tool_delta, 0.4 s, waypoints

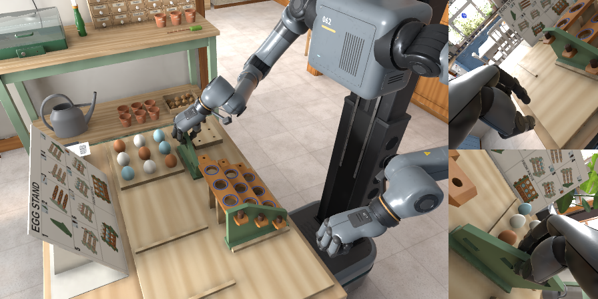R -141 694 908, -13 94 32, -92 0 -40, 8, tips 17 34 123, 24 58 125, 6 58 124, -13 40 64. L 231 658 446, -13 99 -3, 98 13 14, 10, tips 17 -27 123, 25 -64 125, 6 -44 75, -13 -40 66. Base. Camera 812, -1 63 77, 100 2 0

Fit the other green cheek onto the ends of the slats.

R490497465498500493492t505533485i498481492m500484492r500500495 L500500500500500500499t500500500i500499500m500500500r500500500
